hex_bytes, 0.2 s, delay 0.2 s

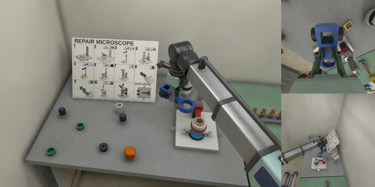R 149 738 790, 0 100 0, 70 0 71, 21. Base. Camera 891, 0 67 74, 100 -1 0

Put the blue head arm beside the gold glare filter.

70294669B7F87ECAE2FFF800800800
